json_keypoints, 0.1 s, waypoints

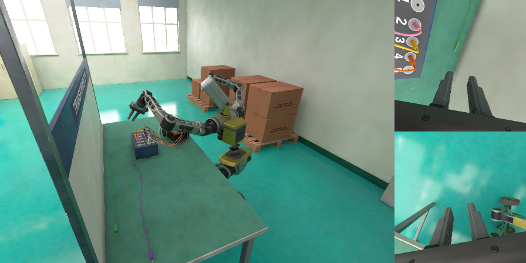R 450 -338 262, 6 -20 -98, -97 -26 0, 24. L 457 567 285, 30 52 -80, 21 78 59, 24. Base. Camera -777 1205 858, 60 -66 -46, -73 -68 2
{"right": {"points": [443.4, -313.8, 379.4, 471.7, -331.8, 262.1, 428.8, -343.4, 261.9]}, "left": {"points": [420.5, 504.0, 380.8, 461.3, 584.0, 298.2, 452.1, 549.5, 272.0]}, "base": [0.0, 0.0, 0.000]}

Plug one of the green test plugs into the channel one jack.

{"right": {"points": [443.3, -313.6, 379.6, 471.6, -331.7, 262.3, 428.7, -343.2, 262.2]}, "left": {"points": [437.7, 624.8, 383.8, 501.9, 694.3, 306.6, 471.6, 677.3, 279.0]}}
